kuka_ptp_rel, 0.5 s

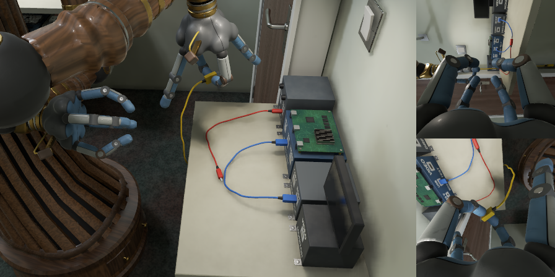R joints 28 87 -88 111 82 -86 -56, 621 16 182, 10 11 -99, -75 66 -1, 5, tips 0 -12 162, 130 0 170, 2 13 162, -123 0 175. L joints -18 9 -65 109 -83 -101 113, 464 -144 138, 96 27 -3, 17 -69 -71, 48, tips 0 34 178, 33 0 179, 0 -34 179, -33 0 179. Torso joints 338. Camera 832 -670 679, -22 69 -69, 95 31 0

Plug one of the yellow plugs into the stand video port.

R: PTP_REL {A1 10.44, A2 5.05, A3 9.07, A4 10.49, A5 4.10, A6 -2.16, A7 11.62}
R: GRIP(0.0)
L: PTP_REL {A1 -0.25, A2 -0.06, A3 0.38, A4 0.18, A5 -0.05, A6 0.12, A7 -0.19}
L: GRIP(47.5)
SET_torso({t1 -1.4})
